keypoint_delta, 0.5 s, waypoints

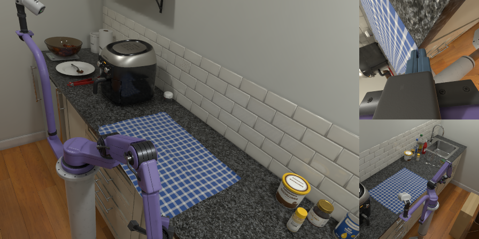R 62 801 571, 8 57 82, -6 82 -56, 4. Camera 809, 9 53 84, 99 -16 0

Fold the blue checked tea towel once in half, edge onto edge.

R499490502502513493502505497
